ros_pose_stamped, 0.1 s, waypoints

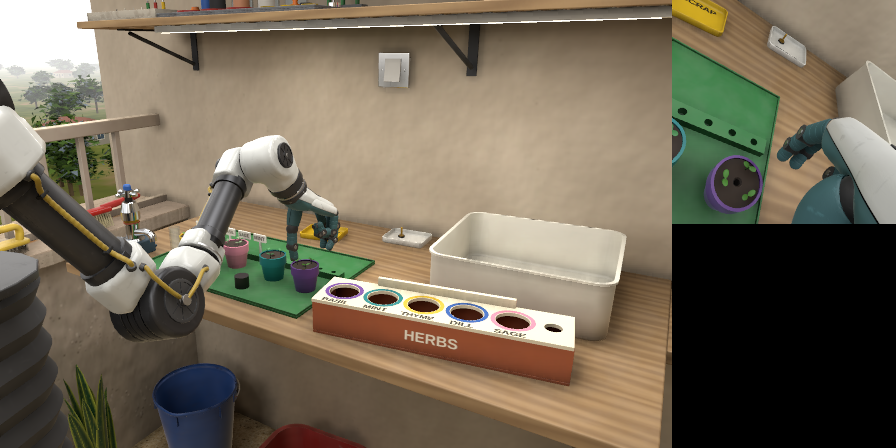R 525 -389 105, 0 0 -100, 89 -46 0, 69, tips 15 5 125, 23 88 126, 7 89 125, -10 40 66, -22 39 60. Base. Camera -395 -735 479, 90 29 -31, 30 -95 -1
pose: {position: {x: 0.5254, y: -0.3887, z: 0.1050}, orientation: {x: 0.855, y: 0.518, z: 0.002, w: 0.000}}
gripper: {position: 0.0687}
thumb: {thumb_x: 0.0153, thumb_y: 0.0051, thumb_z: 0.1245}
index: {index_x: 0.0235, index_y: 0.0885, index_z: 0.1258}
middle: {middle_x: 0.0066, middle_y: 0.0892, middle_z: 0.1253}
ring: {ring_x: -0.0102, ring_y: 0.0399, ring_z: 0.0662}
little: {little_x: -0.0216, little_y: 0.0388, little_z: 0.0599}
base: {forward: 0.0000, left: 0.0000, turn_left: 0.000}

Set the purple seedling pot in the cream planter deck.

pose: {position: {x: 0.5420, y: -0.3747, z: 0.0993}, orientation: {x: 0.841, y: 0.542, z: 0.001, w: 0.000}}
gripper: {position: 0.0683}
thumb: {thumb_x: 0.0154, thumb_y: 0.0052, thumb_z: 0.1245}
index: {index_x: 0.0235, index_y: 0.0887, index_z: 0.1258}
middle: {middle_x: 0.0058, middle_y: 0.0891, middle_z: 0.1260}
ring: {ring_x: -0.0102, ring_y: 0.0398, ring_z: 0.0661}
little: {little_x: -0.0214, little_y: 0.0387, little_z: 0.0600}
base: {forward: -0.0002, left: 0.0000, turn_left: 0.000}
